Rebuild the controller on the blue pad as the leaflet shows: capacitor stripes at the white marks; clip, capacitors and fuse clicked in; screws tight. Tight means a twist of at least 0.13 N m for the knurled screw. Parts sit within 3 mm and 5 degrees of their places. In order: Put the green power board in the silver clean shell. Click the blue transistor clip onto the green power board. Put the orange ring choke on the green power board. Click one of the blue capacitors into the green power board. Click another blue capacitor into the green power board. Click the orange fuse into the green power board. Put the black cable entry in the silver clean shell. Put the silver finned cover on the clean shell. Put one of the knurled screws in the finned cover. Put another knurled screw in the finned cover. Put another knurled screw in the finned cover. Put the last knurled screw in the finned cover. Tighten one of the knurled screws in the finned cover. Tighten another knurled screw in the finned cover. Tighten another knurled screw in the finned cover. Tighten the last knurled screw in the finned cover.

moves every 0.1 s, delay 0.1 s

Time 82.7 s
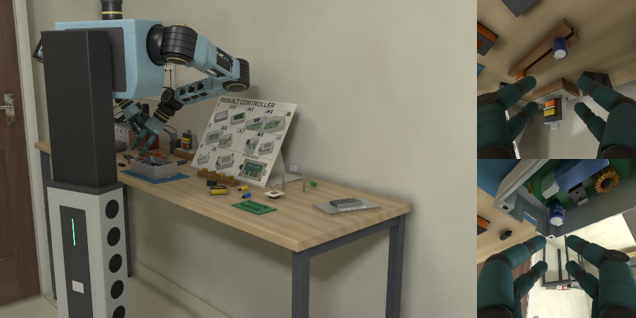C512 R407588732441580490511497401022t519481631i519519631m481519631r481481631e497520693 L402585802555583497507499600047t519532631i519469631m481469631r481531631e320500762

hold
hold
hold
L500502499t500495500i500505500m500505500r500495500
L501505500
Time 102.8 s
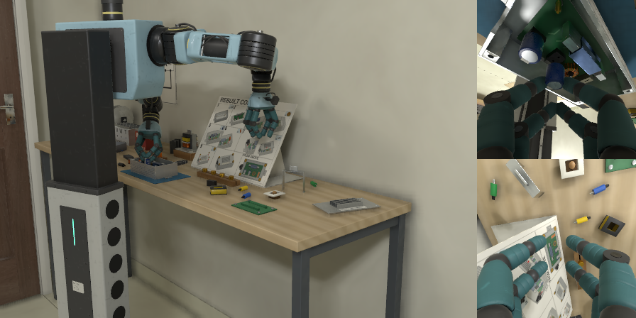C512 R517566675500600500414500449022t519481631i519519631m481519631r481481631e510500600 L416594721495583445600504496014t519513629i519483630m481496630r481505630e357507770

hold
Lt500475486
hold
L498500500
L498500501
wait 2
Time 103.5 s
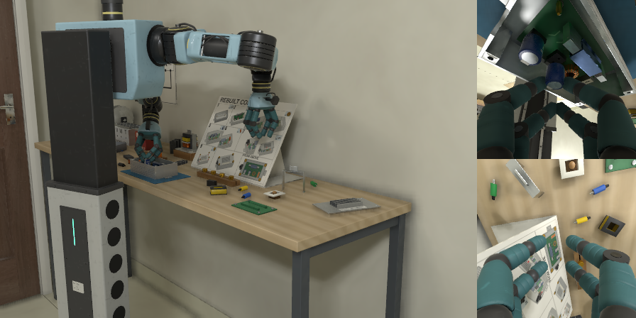C512 R517566675500600500414500449022t519481631i519519631m481519631r481481631e510500600 L416594721495584445600504496014t518513629i519483630m481496630r481505630e357507770

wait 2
L499500499
L499502499
L499503499
L499504499
L499504500
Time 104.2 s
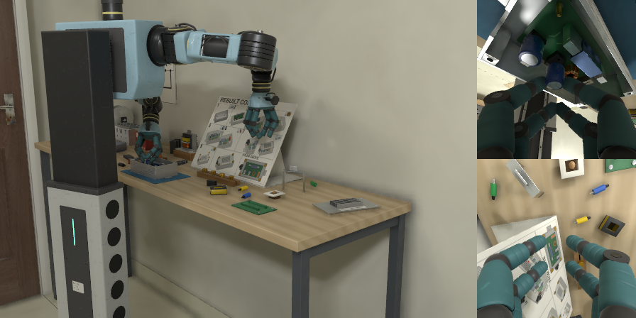C512 R517566675500600500414500449022t519481631i519519631m481519631r481481631e510500600 L416595721495584445600504496014t518513629i519483630m481496630r481505630e357507770

L499503500
L499502500
Lt500475487i500543468
L498501499
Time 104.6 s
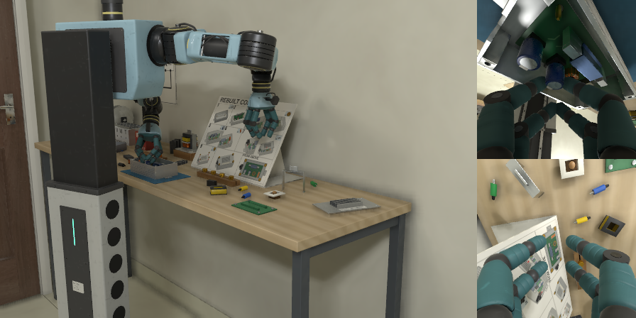C512 R517566675500600500414500449022t519481631i519519631m481519631r481481631e510500600 L416596721495584445600504497014t518513629i519483630m481496630r481505630e357508770

hold
hold
hold
L499502500
